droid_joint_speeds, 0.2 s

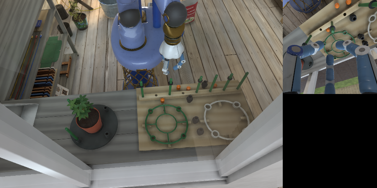R joints -11 5 17 111 -3 64 0, 395 162 257, 1 -2 -100, 88 48 0, 30, tips 0 -23 146, 19 12 146, -20 12 146. Torso joints 578. Base. Camera 920 60 887, -54 -3 -84, 5 100 -7

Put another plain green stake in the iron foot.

[-0.38, 0.32, 0.23, -0.38, -0.14, 0.09, 0.66, 0.79, 0.000, 0.000, 0.000, 0.000, 0.000, 0.000, 0.000, 0.000, 0.000, 0.000, 0.000, 0.000, 0.00]
